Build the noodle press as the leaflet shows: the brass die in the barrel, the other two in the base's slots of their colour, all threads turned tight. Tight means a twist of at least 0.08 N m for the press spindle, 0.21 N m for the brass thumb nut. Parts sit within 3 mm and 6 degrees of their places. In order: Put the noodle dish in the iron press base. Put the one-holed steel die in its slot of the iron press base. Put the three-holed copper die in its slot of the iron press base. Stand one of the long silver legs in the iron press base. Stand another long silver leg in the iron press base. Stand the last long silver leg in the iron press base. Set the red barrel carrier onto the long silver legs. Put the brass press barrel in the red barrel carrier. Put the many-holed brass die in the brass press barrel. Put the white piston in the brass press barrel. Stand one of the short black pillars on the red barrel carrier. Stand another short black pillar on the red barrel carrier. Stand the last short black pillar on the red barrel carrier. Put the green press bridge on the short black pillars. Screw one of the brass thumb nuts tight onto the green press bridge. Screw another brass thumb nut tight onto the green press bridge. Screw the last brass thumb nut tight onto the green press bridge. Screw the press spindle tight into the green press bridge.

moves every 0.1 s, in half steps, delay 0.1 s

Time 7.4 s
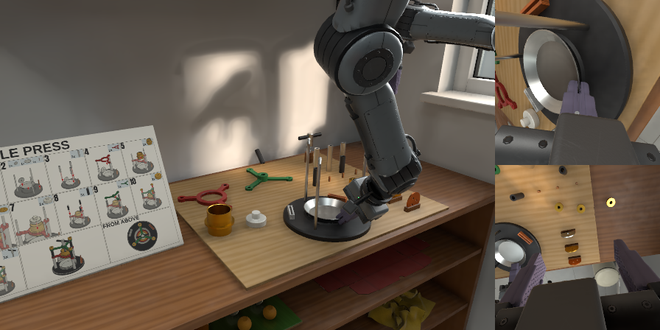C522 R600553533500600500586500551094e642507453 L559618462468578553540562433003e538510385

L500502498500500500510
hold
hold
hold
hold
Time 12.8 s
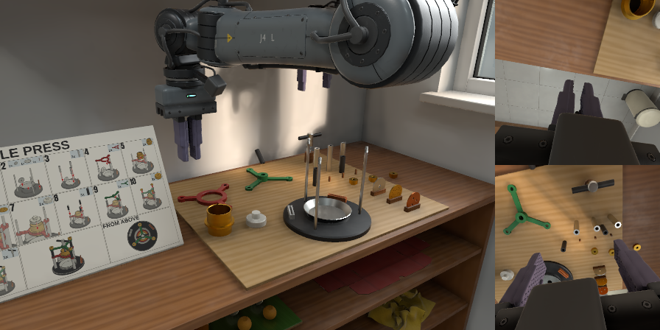C522 R554552562500600500586500551094e597507482 L473559414500600500586501551013e536504349

hold
hold
hold
hold
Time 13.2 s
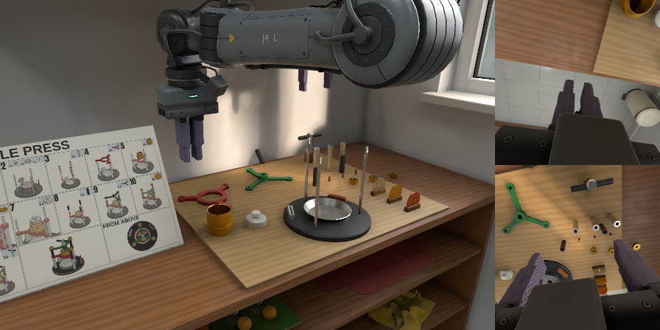C522 R556553562500600500586500551094e598507482 L474559413500600500586501551013e537503348

R512514486500486500460
R527532468500472500460
R545550448500458500460
R554560440500446500500
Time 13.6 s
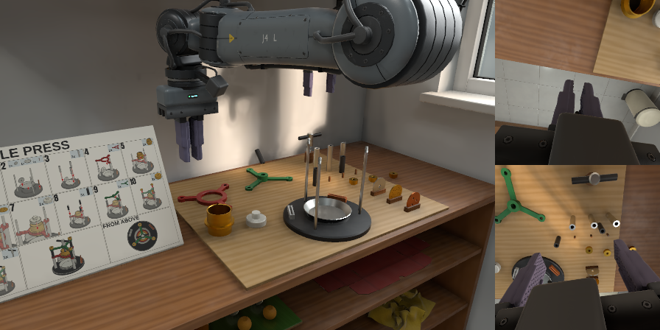C522 R559557557500600500577500563094e600509478 L474559413500600500586501551013e537503348

R559566432500440500460
R561568431500438500460
R561570431500438500460
R561570431500438500468
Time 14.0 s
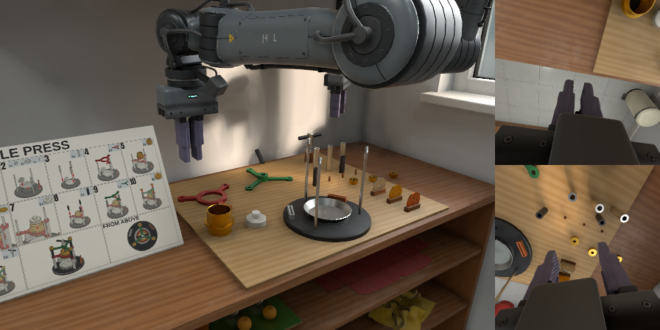C522 R573572542500600500541500591054e608515462 L474559413500600500586501551013e537504348

R561570431500438500500
R561570431498438500500
R561570433500438500500
R559572434500438500500
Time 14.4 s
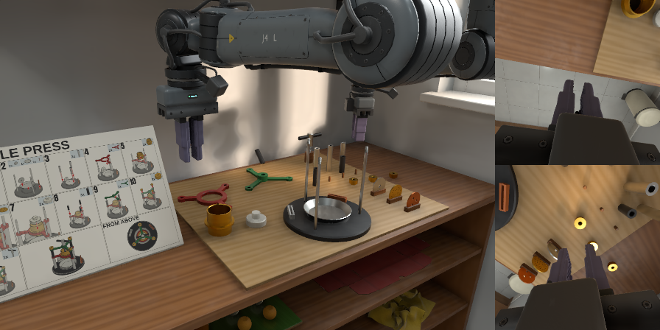C522 R586587527500600500494500600022e619516448 L474559413500600500586501551013e537504348

R556572438500442500500
R549566445500448500500
R534554461500464500500
R520540479500480500500
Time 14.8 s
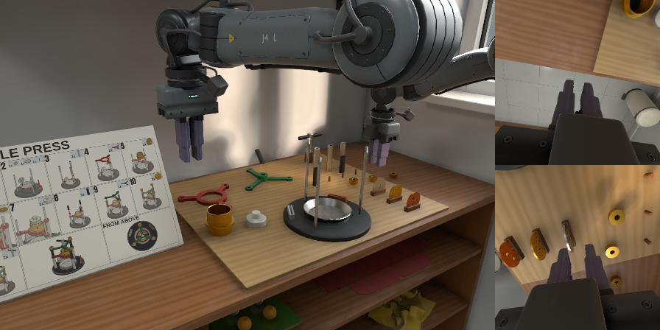C522 R598603514500600500454500589022e636514444 L474559413500600500586500551013e537504349

R505522493500492500500
R502506498500498500500
R500500500
hold
R500504500
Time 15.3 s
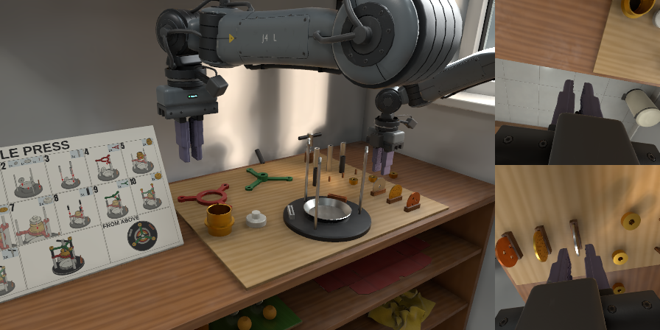C522 R599607512500600500449500586022e640513445 L474559413500600500586501551013e537503348

R498518498
R498534498
R498540498
R498536500
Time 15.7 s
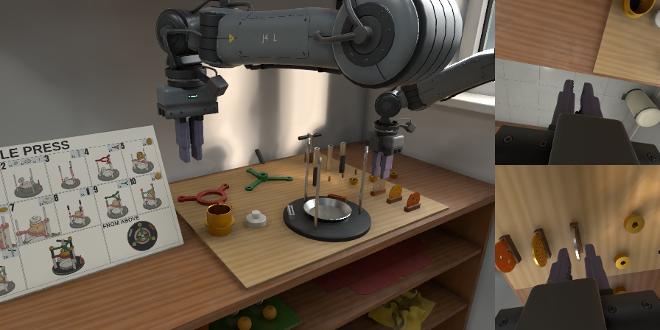C522 R599611512500600500449500586022e641513447 L474559413500600500586501551013e537503348

R500520500
R502506500
R500500500
hold
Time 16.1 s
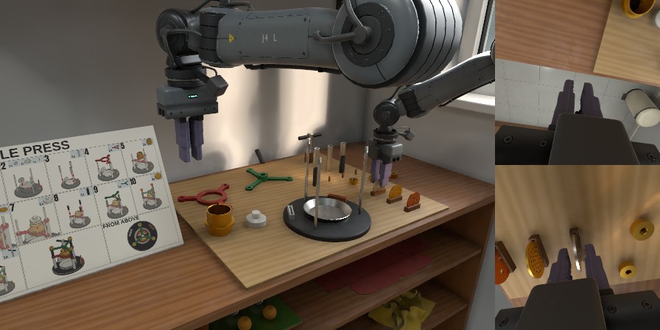C522 R599616512500600500449500586022e640513449 L474559413500600500586501551013e537503348

R500500500500500502478
R500500500
hold
hold
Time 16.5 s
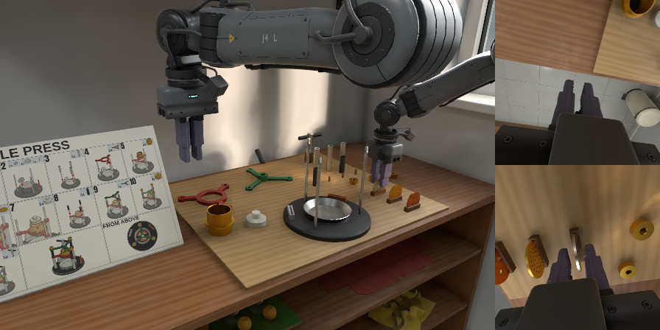C522 R599616512499600500449500586022e640513449 L474559413500600500586501551013e537503348

hold
hold
hold
Re506498511
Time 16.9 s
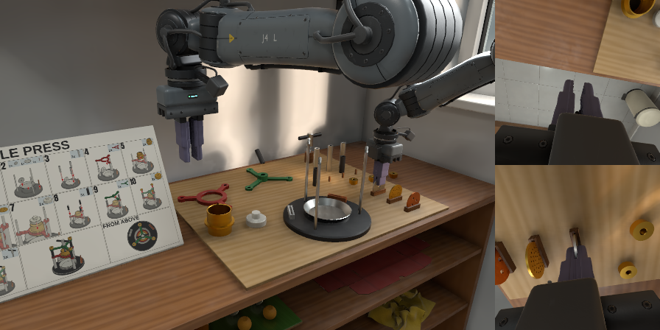C522 R599616512499600500449500586002e640513449 L474559413500600500586501551013e537503348

Re518494525
Re525490534
R500498502e525490534
R500476500500504500500e518492513
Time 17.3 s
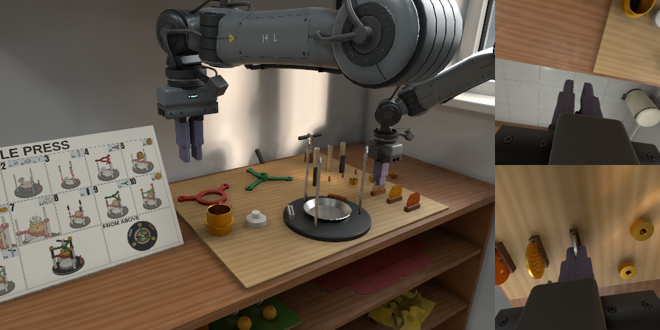C522 R599615512500600500449500586002e644511454 L474559413500600500586501551013e537503348

R498450498500510500500
R482430483500534500500
R465420466498560500500
R446426443498572500500
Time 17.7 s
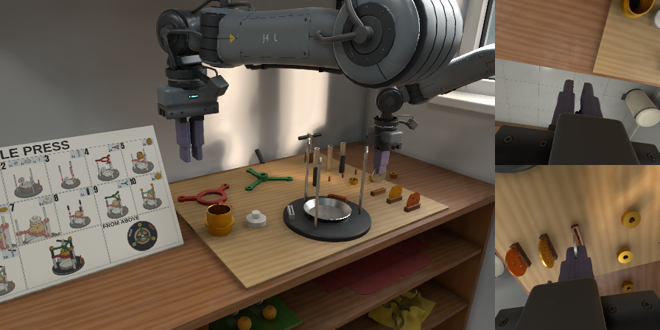C522 R597604510500600500466500594002e646511450 L475559413500600500586500551013e537503349

R432438429500574498500
R421448421500574498500
R415456422500576500500
R408470427500580500500
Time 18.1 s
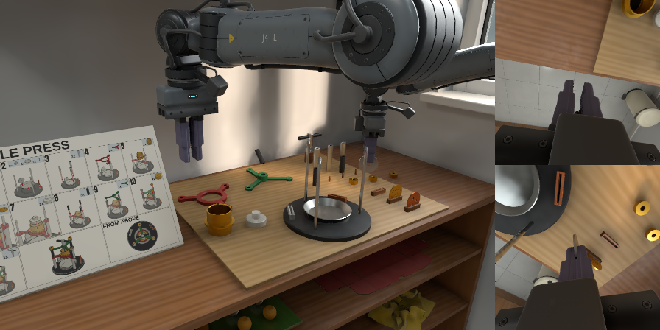C522 R579589492500600500528500596002e639511430 L474559413500600500586501551013e537503348

R401486434500580500500
R393506445500580500500
R390524454500580502500
R388538464500578502500
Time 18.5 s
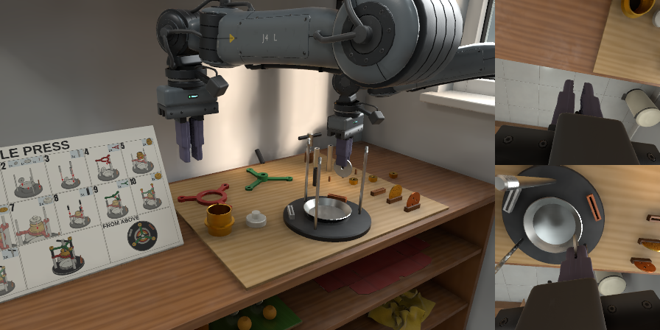C522 R556590479500600500578500562002e634514438 L474559413499600500586501551013e537503348

R391548473500574500500
R396552480500570500500
R404550481500564502500
R433546486502544502500
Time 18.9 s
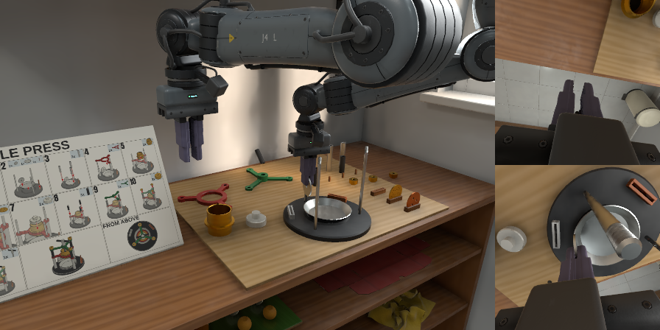C522 R533601474500600499599500513002e611516441 L474559413499600500586501551013e537503348

R467540493502524500500
R490526498
hold
hold
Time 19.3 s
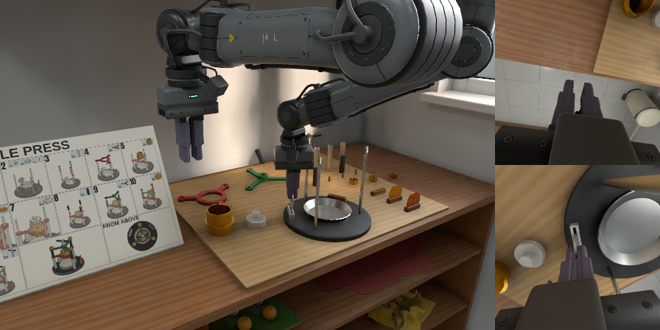C522 R529607473500600500600500502002e604515441 L474559413499600500586501551013e537503348

hold
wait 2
Re507502509
Re510504514
Re510504516
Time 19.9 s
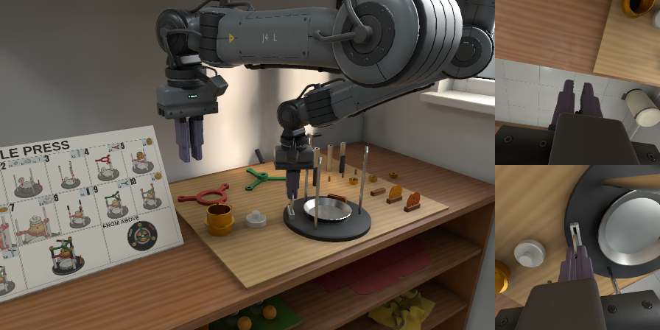C522 R529607473500600500600500503002e604515441 L474559413500600500586501551013e537503348

R498500502499502496500
R497502504499502484500
R493504503500502476500
R493504503500502472500
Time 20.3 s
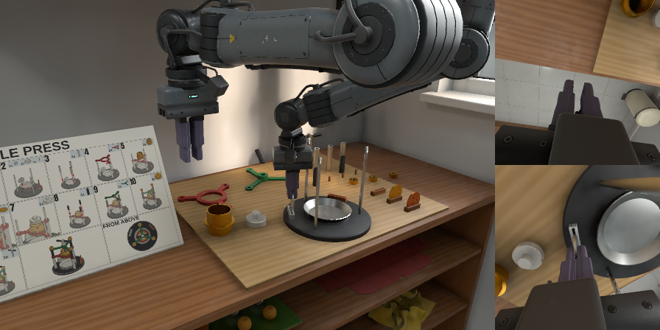C522 R528608473508600500600492502002e599515448 L474559413500600500586501551013e537503348

R496506501499500478500
R498506500500500490500
R500506500
R498504500
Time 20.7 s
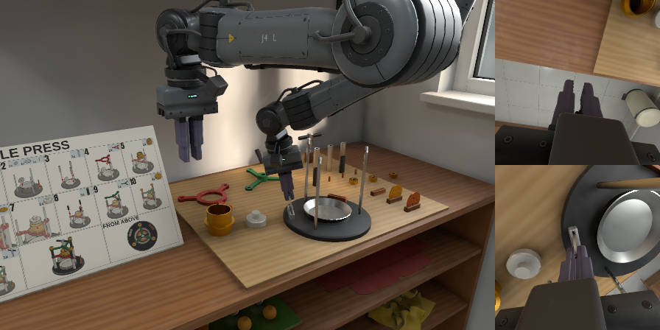C522 R527609474521598500598479501002e592513451 L474559413499600500586501551013e537503348

R496504499
R496506499501500506500
R500506498500500512500
R504504499499500518500
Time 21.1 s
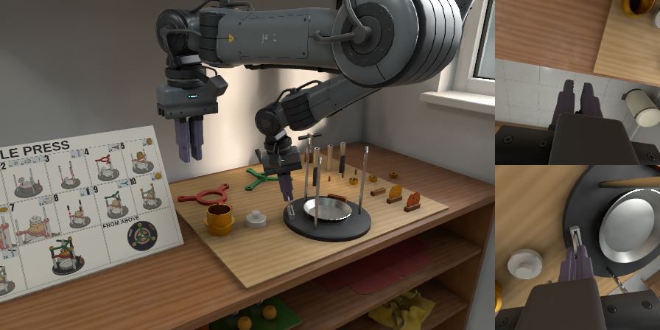C522 R527609474519598500598481501002e592513451 L474559413500600500586501551013e537503348

R506508499501500522500
R508514501501500522500e546508477
R506512501501500518500
R504506503
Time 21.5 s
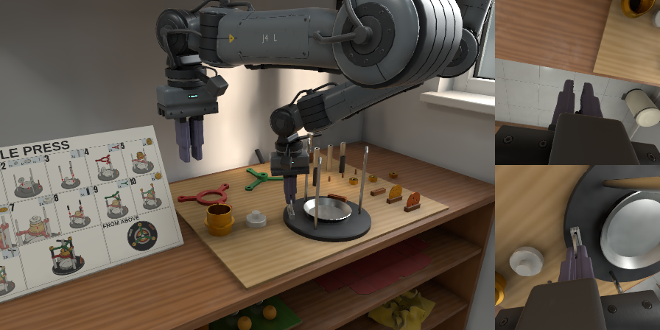C522 R528611473504600500600496501002e601515446 L474559413500600500586501551013e537503348

R500502498500500502500
hold
hold
R500502500500500500520
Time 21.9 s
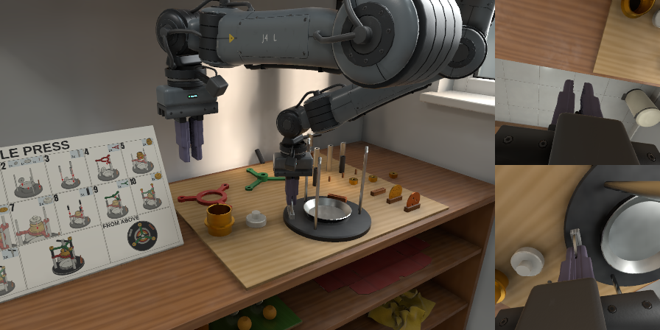C522 R528612474500600500600500501002e603515444 L474559413500600500586501551013e537503348

hold
hold
hold
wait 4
R500500500
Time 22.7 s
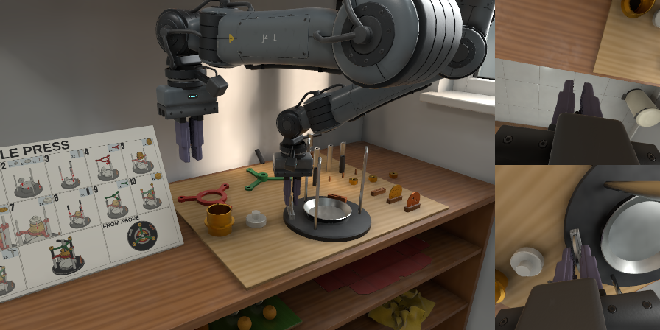C522 R529612474500600500600500501019e603515445 L474559413500600500586501551013e537503348

hold
R500490500
R500470498
R506450499500506500500
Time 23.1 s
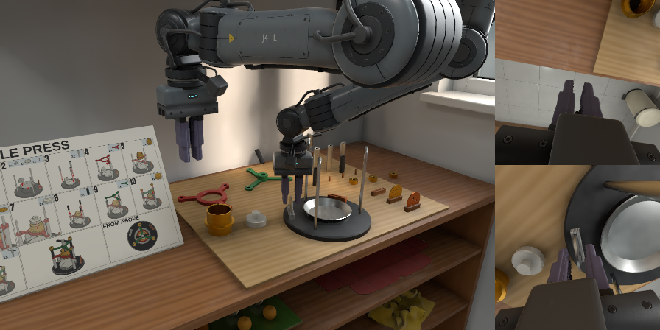C522 R528610474500600500600500501022e603515444 L474559413500600500586501551013e537503348

R518436499500522500500
R533430495500534500500
R550432492500540500500
R552442492498536500500
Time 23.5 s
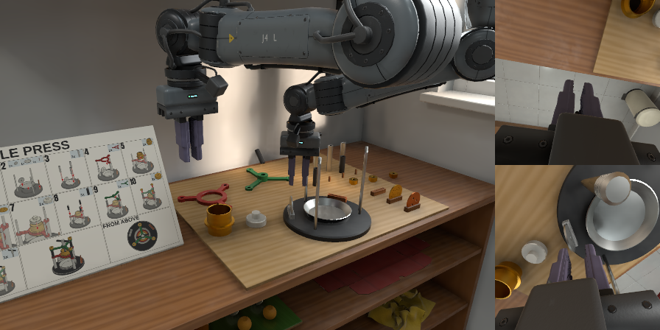C522 R533596473499600500599501483022e612516442 L474559413500600500586501551013e537503349

R542458492498526498500
R525474496500516498500
R510488500
R504498501500502500500
